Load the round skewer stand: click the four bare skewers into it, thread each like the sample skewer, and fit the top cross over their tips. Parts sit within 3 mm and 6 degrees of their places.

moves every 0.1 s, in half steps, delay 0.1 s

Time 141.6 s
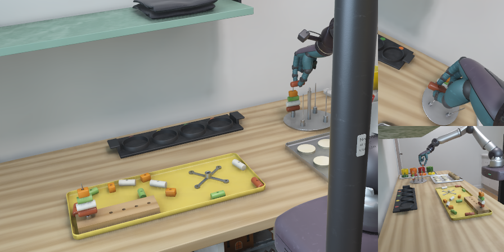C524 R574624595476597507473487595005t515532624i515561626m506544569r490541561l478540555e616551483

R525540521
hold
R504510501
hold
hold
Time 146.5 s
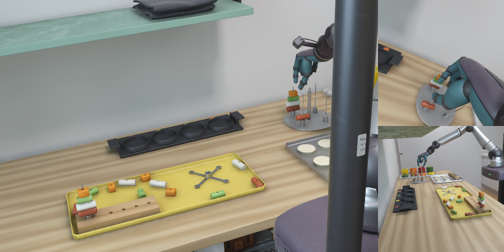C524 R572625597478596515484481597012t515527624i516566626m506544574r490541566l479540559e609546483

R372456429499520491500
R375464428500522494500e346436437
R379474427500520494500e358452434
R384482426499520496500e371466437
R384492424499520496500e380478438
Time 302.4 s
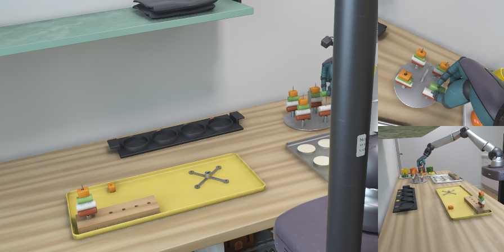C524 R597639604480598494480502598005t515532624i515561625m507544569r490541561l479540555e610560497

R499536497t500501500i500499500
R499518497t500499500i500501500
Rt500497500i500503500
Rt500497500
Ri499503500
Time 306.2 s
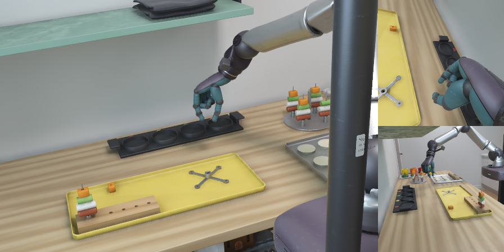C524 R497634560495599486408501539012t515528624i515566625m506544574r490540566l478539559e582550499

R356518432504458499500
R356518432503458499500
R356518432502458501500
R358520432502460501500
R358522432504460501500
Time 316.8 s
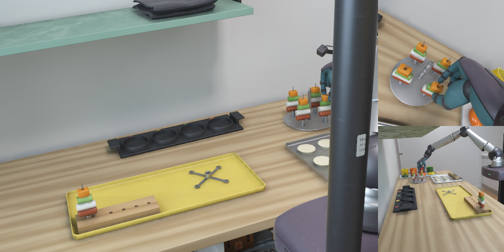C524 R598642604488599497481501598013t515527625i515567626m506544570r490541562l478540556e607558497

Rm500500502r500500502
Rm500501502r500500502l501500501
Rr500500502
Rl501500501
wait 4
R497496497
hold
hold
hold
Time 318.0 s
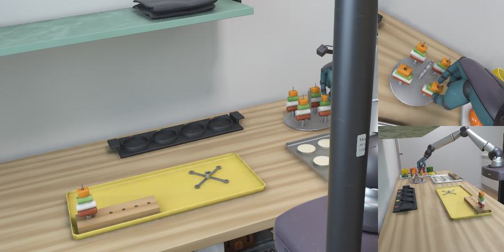C524 R598642604488599497481501598013t515527625i515567626m507544574r490541566l479539559e607558497

hold
R499472497e504494495
R497446497500498500500
R489414490500494500500
R475404481500488500500
R445420462499476502500
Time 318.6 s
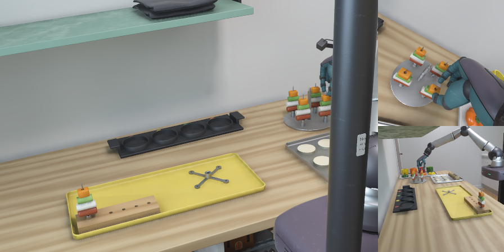C524 R597636604488599497480501598013t515527625i515567626m507544574r490541566l479539559e607556495

R419446445499466502500
R399478430499456502500
R389496422499452502500
R384508420499448502500
R382514419499448502500
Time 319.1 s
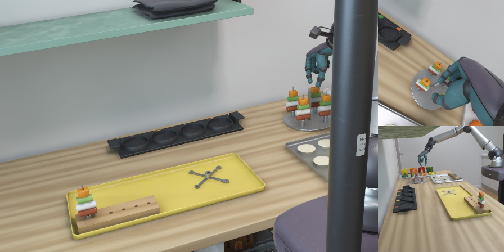C524 R583626594489599494459501591013t515527625i515567626m507544574r490541566l479539559e606549489

R382518419499448502500
R382520419499448502500
R382520417499448502500
R382522417497448501500
R382522417497448503500
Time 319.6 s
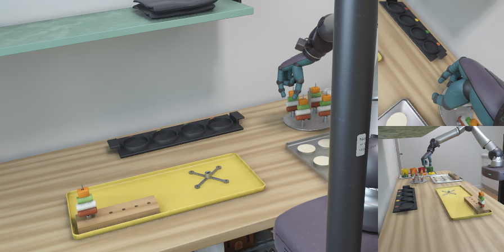C524 R560629579491599490431501572013t515527625i515567626m507544574r490541566l479539559e606547486

R382522419497448503500
R382524419497448503500
R384524420499448502500
R382524417499448502500
R382524417499448502500
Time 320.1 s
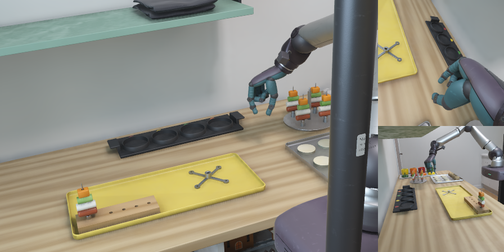C524 R537634564494599486410501544013t515527625i515567626m507544574r490541566l479539559e603548490

R382526417497448501500
R382528419497448501500
R384532420497448501500
R384536420497448501500
R389546422499450502500
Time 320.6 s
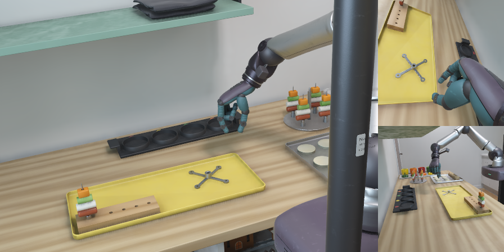C524 R514640549499599483401500511013t515527625i515567626m507544574r490541566l479539559e596552497

R398558427500454500500
R423566446500466500500
R453566465
R479548482500490500500
R492526491
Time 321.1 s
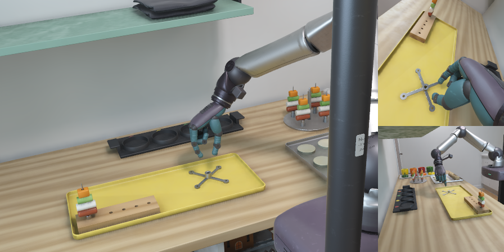C524 R496650537503598483401500483013t515527625i515567626m507544574r490541566l479539559e585560507

R498510495
hold
hold
hold
hold
hold
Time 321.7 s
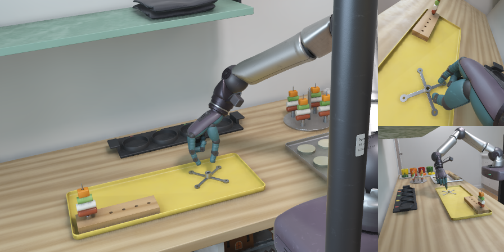C524 R495654536504598483402500481013t515527625i515567626m507544574r490541566l479539559e584563508

R503498499
hold
R504498499
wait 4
R503508484499500502500
R505518472
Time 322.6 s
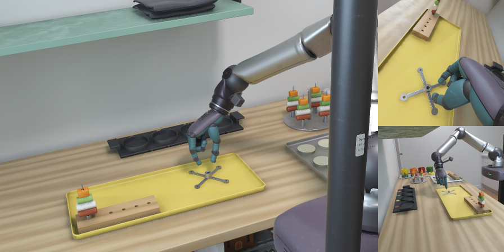C524 R496654536504598483402500481013t515527625i515567626m507544574r490541566l479539559e584562508

R506530470
R503534478
R502536488
R502532494
R501522496
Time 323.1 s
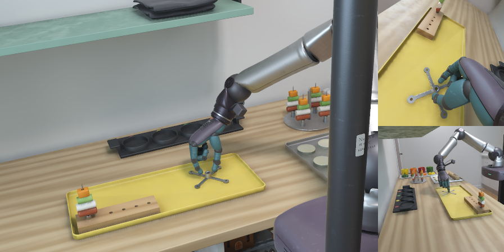C524 R496660532503598483402500481013t515527625i515567626m507544574r490541566l479539559e585564509

hold
hold
Rt500506500i501494500
R503500499
Rt500505500i500494500
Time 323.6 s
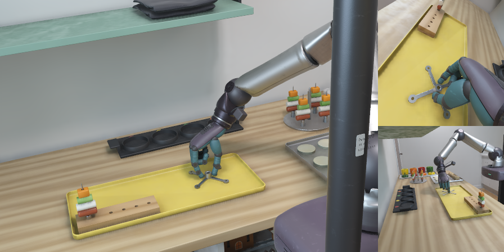C524 R496662532503598483402500481009t515530625i516563626m507544574r490541566l479539559e585565510

Rt500503499i500496499
Rt500506498i501493498m500500497r500500498l500500498
Rr500500497
Rt500508498i501493498m500500497r500500497l500500497
Rm500500497r500500497
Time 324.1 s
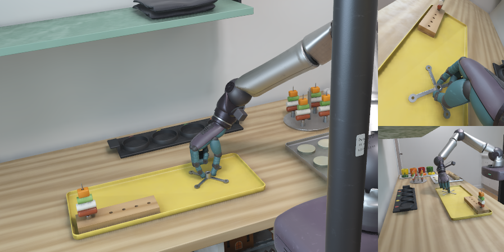C524 R496662532503598483402500481005t515532624i516561626m507544571r490541563l479540558e585565510

Rm500500497r500500497l501501498
Rm500500497r500500497l501501498
hold
Rt501507498m500500497r500501498l500500498
hold
R501494498
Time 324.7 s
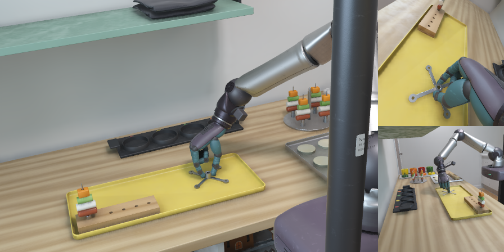C524 R496662532503598483402500481005t515532624i516561626m507544566r490541559l479540553e585565510

R503474499500502500500
R506448502500504500500
R525422519500512500500
R547408541500524500500
R575412566500536500500
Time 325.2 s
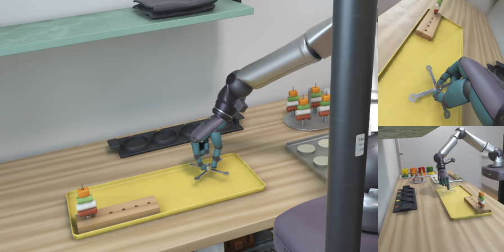C524 R498655533502598483401500485005t515532624i516561626m507544565r490541558l478540553e586562507

R593426580500546500500
R605440589500550500500
R610450593500554500500
R609456594500554500500
R609460594500554500500
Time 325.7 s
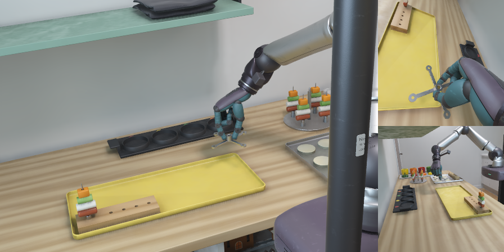C524 R516642549497598483401500515005t515532624i516561626m507544565r490541558l479540553e596553498

R609462594500554500500e535488472
R610462593500554500500
R611462595500554500500
R612464593500554500500
R609464594500554500500
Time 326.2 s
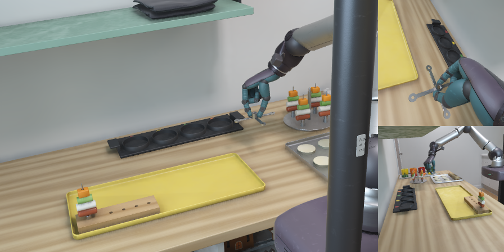C524 R536634567491598485413500549005t515532624i516561626m507544565r490541558l479540553e603550492

R610466593501554498500
R607464594501554498500
R608466592503554499500
R607466594503554499500
R608468592502554501500
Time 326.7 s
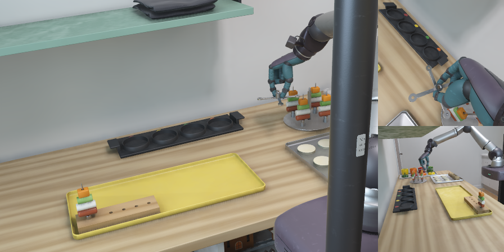C524 R557628586486598489436500577005t515532624i516561626m507544565r490541558l479540553e603549491

R607470594500554500500
R608476592500554500500
R604488591501554498500
R596504584501550498500
R575526564503538499500
